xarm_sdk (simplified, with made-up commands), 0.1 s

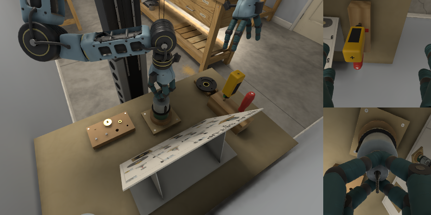R 339 -132 996, 0 0 -100, 99 14 0, 0, tips 20 1 127, 19 5 131, -19 3 129, -19 -3 130. L 426 184 1122, 30 -5 -95, 15 99 0, 112, tips 19 66 131, 19 -66 131, -19 -66 131, -19 66 131. Base. Camera 631 -408 1442, -43 42 -80, 67 74 2
right.set_servo_cartesian([338.7, -132.4, 996.0, -179.9, -0.2, 98.2])
right.set_gripper_position(0)
right.move_thumb(19.8, 0.6, 126.6)
right.move_index(18.6, 5.2, 131.2)
right.move_middle(-18.6, 2.9, 129.1)
right.move_ring(-18.6, -3.3, 130.2)
left.set_servo_cartesian([425.7, 184.1, 1122.0, -180.0, 17.8, 171.5])
left.set_gripper_position(850)
left.move_thumb(18.6, 66.1, 131.1)
left.move_index(18.6, -66.1, 131.0)
left.move_middle(-18.6, -66.1, 131.0)
left.move_ring(-18.6, 66.1, 131.0)
base.move(0.0, 0.0, 0.0)

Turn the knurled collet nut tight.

right.set_servo_cartesian([339.0, -132.6, 996.6, -180.2, 0.2, 62.7])
right.move_thumb(18.2, 17.2, 116.2)
right.move_index(18.6, -29.5, 104.3)
right.move_middle(-18.6, -27.9, 105.1)
right.move_ring(-18.6, 29.5, 104.8)
left.set_servo_cartesian([425.9, 184.4, 1121.8, -180.0, 17.8, 171.5])
left.move_index(18.6, -66.2, 131.0)
base.move(0.0, 0.1, 0.0)
